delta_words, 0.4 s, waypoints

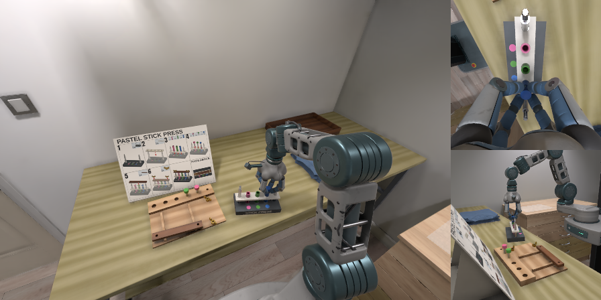R 183 612 528, 1 100 2, 66 -2 75, 17, tips 0 -17 157, 18 0 157, 0 18 158, -18 0 157. Base. Camera 724, 0 61 79, 100 0 0

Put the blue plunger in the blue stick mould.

R right 0 tipaway 0 open 10t500494500i506500500m500506500r494500500 B500500500
